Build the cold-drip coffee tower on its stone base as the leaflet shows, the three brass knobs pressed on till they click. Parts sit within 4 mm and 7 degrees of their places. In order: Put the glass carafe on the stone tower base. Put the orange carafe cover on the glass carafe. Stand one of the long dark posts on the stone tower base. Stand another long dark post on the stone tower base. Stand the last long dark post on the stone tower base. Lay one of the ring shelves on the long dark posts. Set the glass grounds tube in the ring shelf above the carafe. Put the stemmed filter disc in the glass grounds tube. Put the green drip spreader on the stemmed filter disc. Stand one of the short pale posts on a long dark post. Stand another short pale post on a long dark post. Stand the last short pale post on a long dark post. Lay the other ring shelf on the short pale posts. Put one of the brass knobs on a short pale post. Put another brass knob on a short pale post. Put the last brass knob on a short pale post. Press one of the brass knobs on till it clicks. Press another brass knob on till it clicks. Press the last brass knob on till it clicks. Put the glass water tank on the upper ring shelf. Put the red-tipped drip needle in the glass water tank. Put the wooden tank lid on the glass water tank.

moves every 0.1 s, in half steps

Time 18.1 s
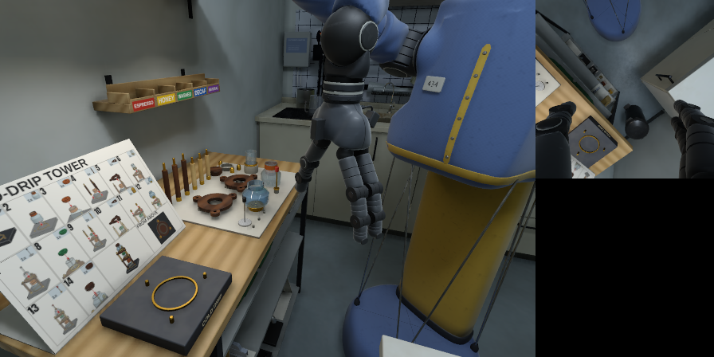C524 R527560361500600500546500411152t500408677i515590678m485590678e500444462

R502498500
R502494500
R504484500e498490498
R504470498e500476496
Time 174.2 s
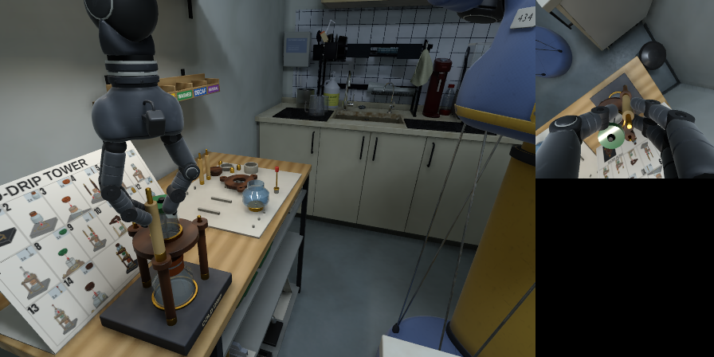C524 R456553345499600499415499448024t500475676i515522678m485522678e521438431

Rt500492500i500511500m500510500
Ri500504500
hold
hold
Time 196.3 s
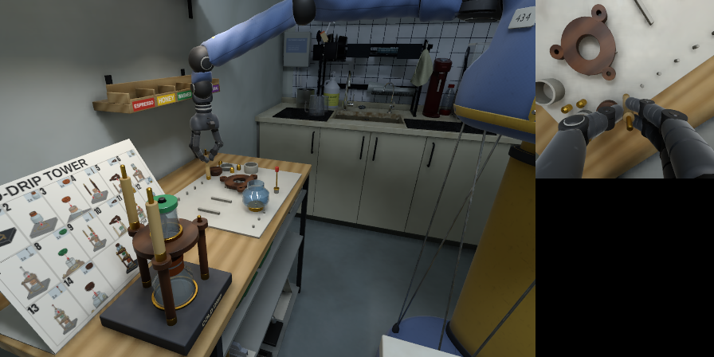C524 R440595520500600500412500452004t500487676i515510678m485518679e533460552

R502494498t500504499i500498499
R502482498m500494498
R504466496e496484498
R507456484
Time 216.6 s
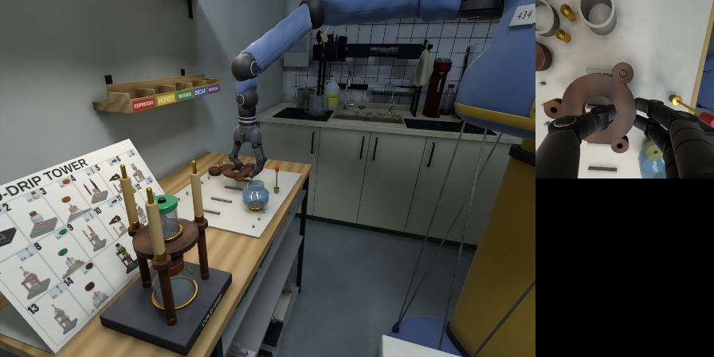C524 R481600497499600500594501465023t500477676i515522677m485522678e545463568

hold
hold
hold
R500478470e483492481
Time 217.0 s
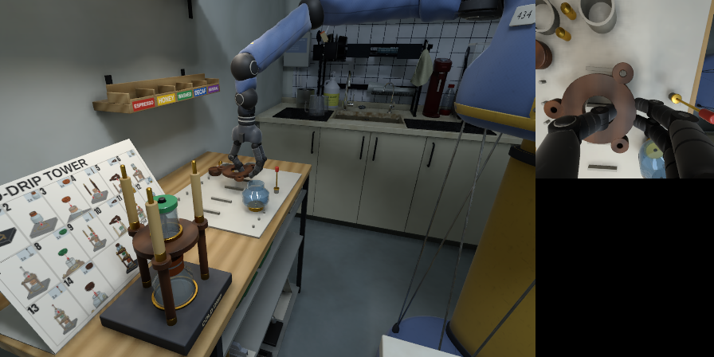C524 R481600497499600501594501465023t500477676i515522677m485522678e545463568

R494460438e468482462
R489444411
R489442405
R490442403
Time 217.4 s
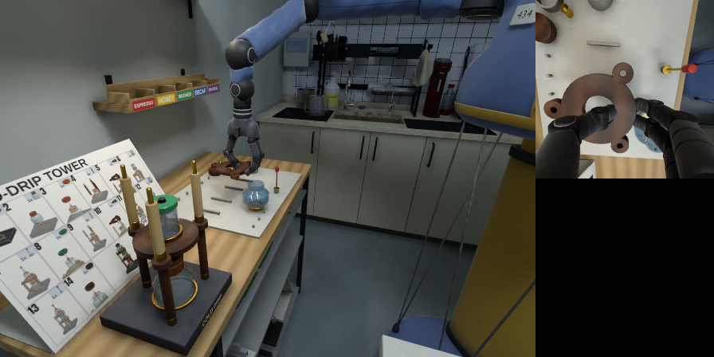C524 R478590479499600501594501465023t500477676i515522677m485522678e538458559

R489440405
R491440405500498498500e460474434
R490440403
R488440403
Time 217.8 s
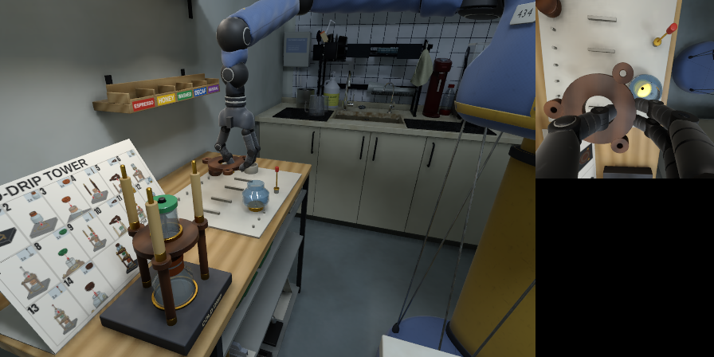C524 R475578459500600500594501466023t500477676i515522677m485522678e529453545

R490442403
R490440403e467456418
R490440403e469442412
R490438403e473452414
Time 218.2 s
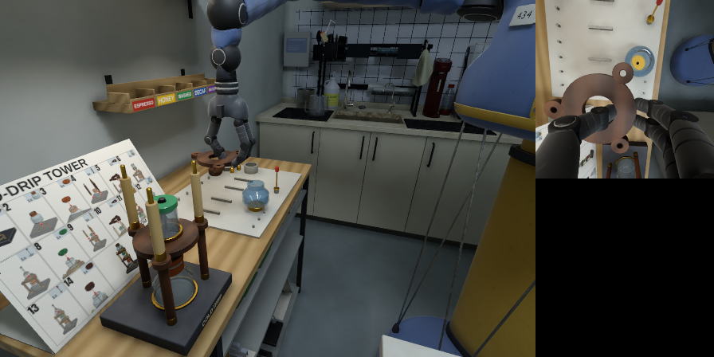C524 R472566439500600501594500466023t500477676i515522677m485522678e522444529

R491440405e477464419
R489440405500500500500e481448411
R489442405e484446403
R490438403
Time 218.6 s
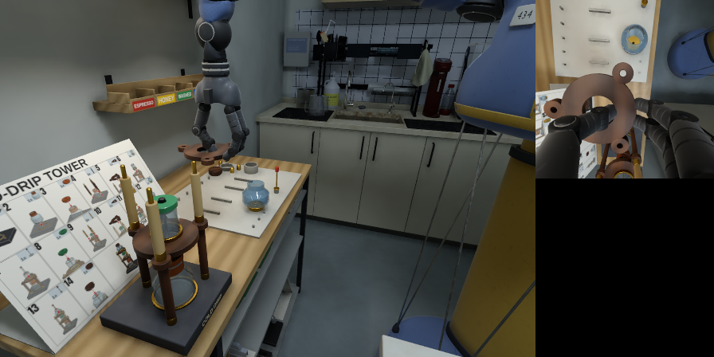C524 R470554419500600501594500466023t500477676i515522677m485522678e518433510

R490440403
R490442403e493462405
R490442403e500448398
R490438403e502456400
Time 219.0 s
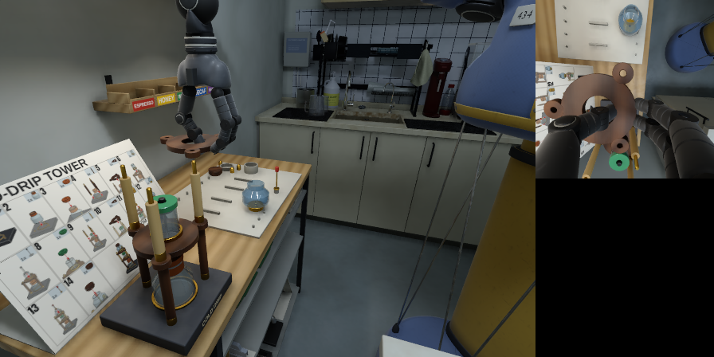C524 R467542399500600501594500466023t500477676i515522677m485522678e517424491

R491440405e502474404
R489442405e504482404
R489444405500498500500e512470397
R490442403e520460389
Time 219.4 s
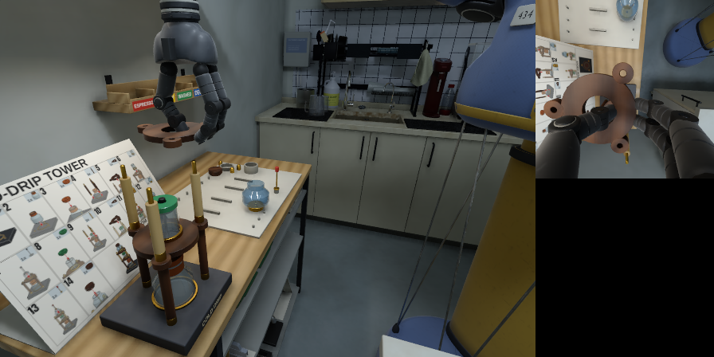C524 R464531379501600501594499467023t500477676i515522677m485522678e519417471

R492446403e520472389
R492472403e514504393
R491506411e508530398
R495542442e500546430
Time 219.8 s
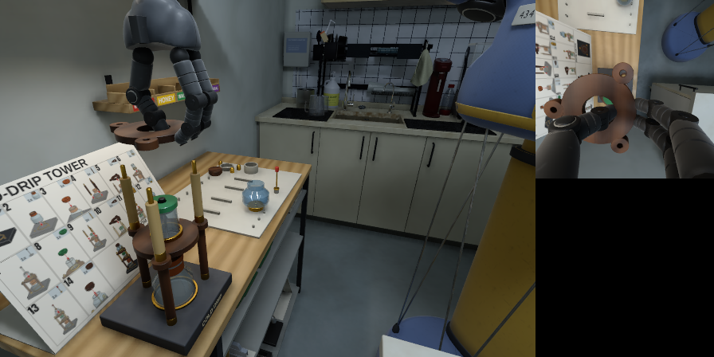C524 R461528360501600501594499467023t500477676i515522677m485522678e522415449

R498558474e492550465
R502552496e489542485
R502534500e492530492
R504514500e496518494
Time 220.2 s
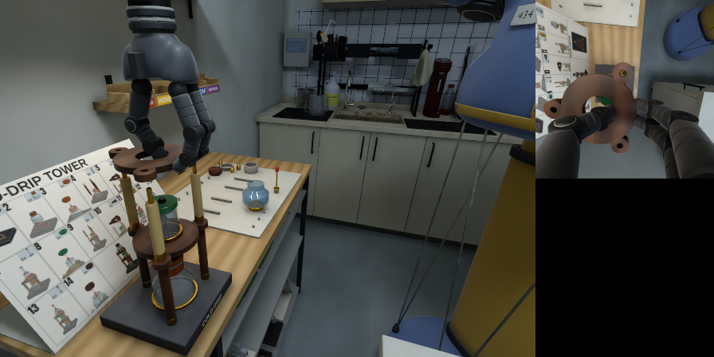C524 R461537359501600501594499467023t500477676i515522677m485522678e521421446

R506504498e498512492
hold
hold
hold
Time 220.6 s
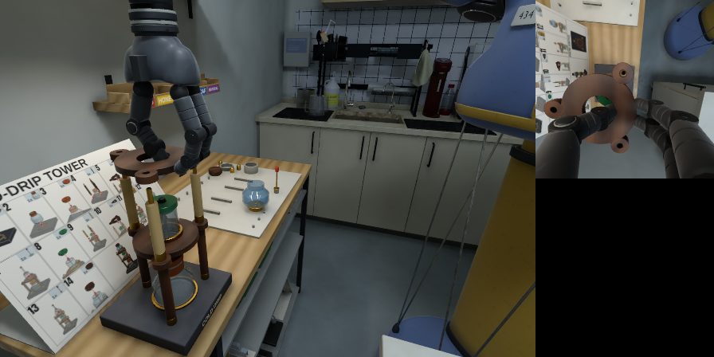C524 R461538358501600501594500467023t500477676i515522677m485522678e521422446

hold
hold
hold
R504496500500500500500
hold
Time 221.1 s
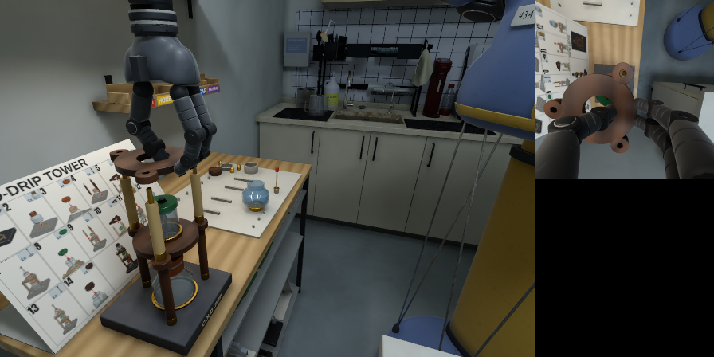C524 R461538359501600501594499467023t500477676i515522677m485522678e521422446

hold
hold
R504502498
R504508496
R504512496
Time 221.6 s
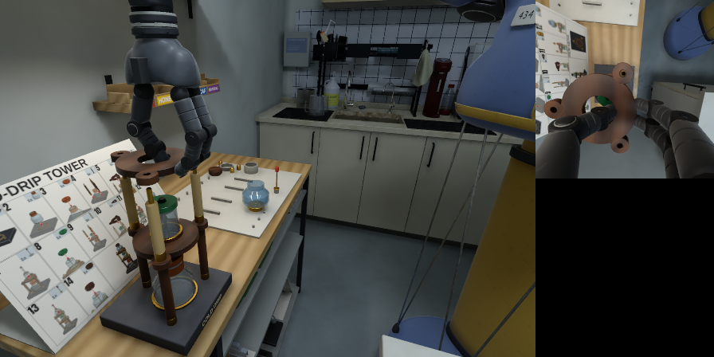C524 R461539359501600500594499467023t500477676i515522677m485522678e520423446

R504510498
R504510500t500526489m500478491
R504510500
R504506498
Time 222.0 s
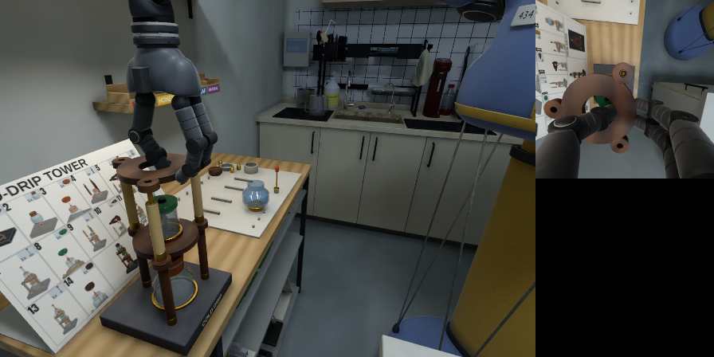C524 R461542359501600501594499467023t500477676i515522677m485522678e520424446

hold
hold
hold
hold
R504508500
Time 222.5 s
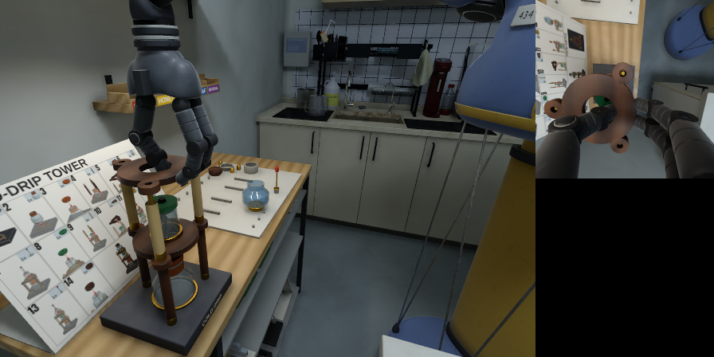C524 R461542358501600500594499467023t500477676i515522677m485522678e520425446

R504518498
R504522498
R502518498
R502510498
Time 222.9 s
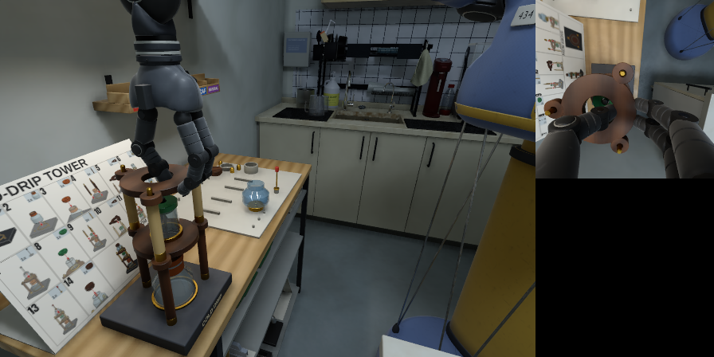C524 R461547359501600501594499467023t500477676i515522677m485522678e519427446

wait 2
Rt500520492i500484494m500483493
Rt500507498i500494498m500494498
Rt500499500i500501500m500501500
Rt500498500i500502500m500502500
